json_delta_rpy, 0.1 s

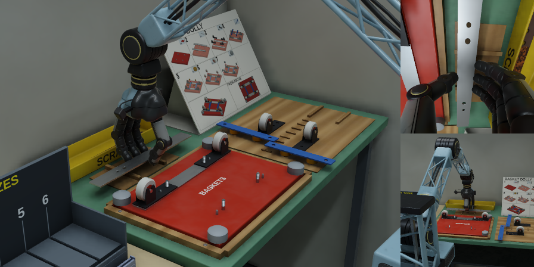R 864 34 49, 4 0 -100, 99 12 4, 30, tips 0 -31 175, 30 23 178, 0 23 178, -30 22 178. Base. Camera -117 961 695, 60 -69 -40, -76 -66 1

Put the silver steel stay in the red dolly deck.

{"arm": {"position": {"x": -0.7, "y": -0.3, "z": 6.8}, "grip": 0.10}}
